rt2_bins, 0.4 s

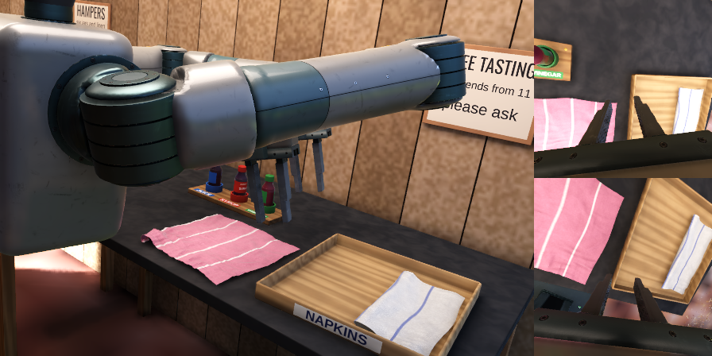R 470 -67 150, 12 -24 -96, 45 -85 27, 45. L 686 45 151, 12 -24 -96, 45 -85 27, 45. Base. Camera -173 -737 501, 65 71 -28, 76 -64 12

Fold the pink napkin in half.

0 126 130 129 128 128 128 166 126 130 129 128 128 128 166 128 129 128
